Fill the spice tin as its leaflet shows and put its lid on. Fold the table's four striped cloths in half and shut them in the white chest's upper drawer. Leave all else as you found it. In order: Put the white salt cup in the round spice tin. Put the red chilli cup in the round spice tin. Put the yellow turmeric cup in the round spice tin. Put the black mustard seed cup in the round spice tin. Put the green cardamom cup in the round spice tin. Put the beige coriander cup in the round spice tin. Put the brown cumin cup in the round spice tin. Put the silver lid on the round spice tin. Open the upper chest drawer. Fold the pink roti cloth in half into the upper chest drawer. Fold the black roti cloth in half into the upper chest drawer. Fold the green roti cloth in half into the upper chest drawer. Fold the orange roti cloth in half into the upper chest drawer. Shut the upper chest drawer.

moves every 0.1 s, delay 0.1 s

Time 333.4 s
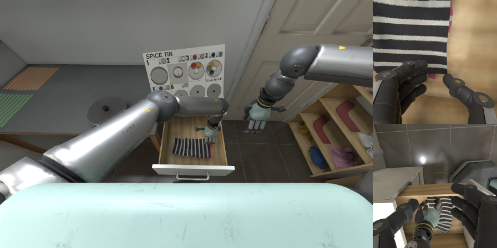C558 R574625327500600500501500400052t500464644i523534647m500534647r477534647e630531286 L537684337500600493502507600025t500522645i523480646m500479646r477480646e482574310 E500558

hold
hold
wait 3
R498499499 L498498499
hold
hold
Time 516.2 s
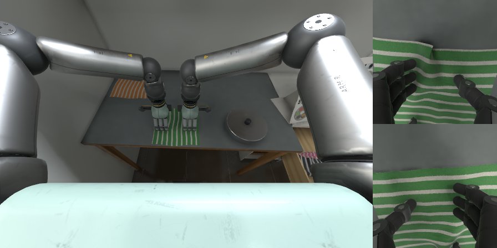C558 R506642338500600498500498400059t500461644i523537646m500537646r477537646e569535322 L472641340500600498500502600060t500540645i523463646m500463647r477463646e412535316 E500558

R501506499 L500505499
R500504499 L500503499
R500502500 L501502499
hold
hold
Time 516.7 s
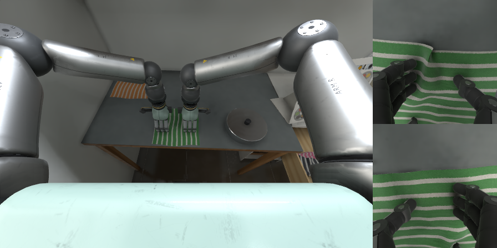C558 R506645339500600498500498400059t500461644i523537646m500537646r477537646e569537322 L472643341500600498499502600059t500539645i523463646m500463647r477463646e412536317 E500558

hold
hold
R501500499
R501501499
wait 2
Rt500503500i500497500m500497500r500497500 Lt500496500i500503500m500503500r500503500
Rt500507500i500493500m500493500r500493500 Lt500493500i500507500m500507500r500507500
Rt500510500i500490500m500490500r500490500 Lt500490500i500510500m500510500r500510500
Rt500512500i500488500m500488500r500488500 Lt500488500i500512500m500512500r500512500
Rt500512500i500489500m500490500r500489500 Lt500487500i500505500m500505500r500505500
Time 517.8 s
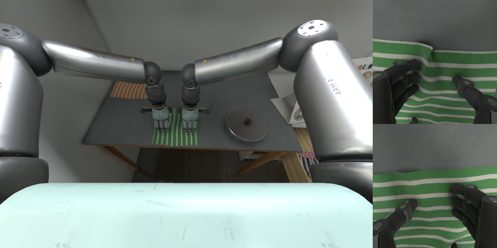C558 R506645339500600498500498400045t500467645i523531647m500529646r477531647e569537323 L472643341500600499499501600046t500535646i523471647m500472647r477471647e412536317 E500558

R500502499t500503500i500498500m500499500r500499500 L500501498t500499499i500505500m500505500r500505500
Rt500507498i500497499m500498499r500497499 Lt500497499i500501500m500501500r500501500
Rt500507498i500496499m500497499r500496499 Lt500494498i500504499m500504499r500504499
Lt500491498m500504499r500504499
hold
